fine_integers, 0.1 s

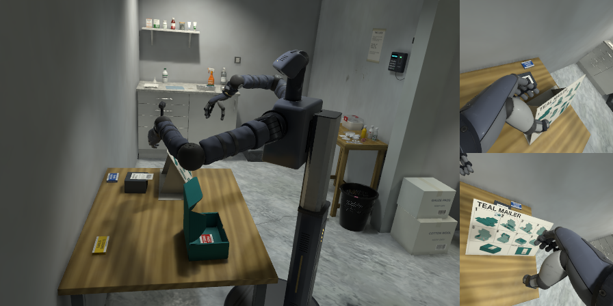R 504 -119 412, -1 0 -100, 98 18 -1, 67, tips 14 6 124, 21 88 125, 4 88 126, -12 88 121, -27 90 109. L 587 196 352, 5 -86 -50, -92 -23 30, 60, tips 15 -10 125, 21 -84 126, 4 -85 125, -13 -85 122, -28 -87 109. Base. Camera -402 1443 861, 43 -84 -34, -87 -48 8
50445,-11902,41203,-20108,-24034,102,6690,1446,577,12413,2137,8771,12537,371,8763,12554,-1245,8803,12147,-2738,9001,10889,58687,19579,35219,18349,-11918,7522,5954,1511,-978,12480,2110,-8413,12569,418,-8452,12486,-1255,-8482,12156,-2765,-8676,10899,0,0,0

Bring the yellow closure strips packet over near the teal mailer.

50021,-11880,41410,-20131,-24062,57,6733,1459,507,12411,2133,8732,12534,375,8780,12557,-1242,8820,12147,-2734,9012,10932,58287,19595,35457,18343,-11938,7571,5970,1543,-1000,12486,2074,-8466,12498,420,-8467,12489,-1251,-8539,12155,-2736,-8663,10898,1641,0,7
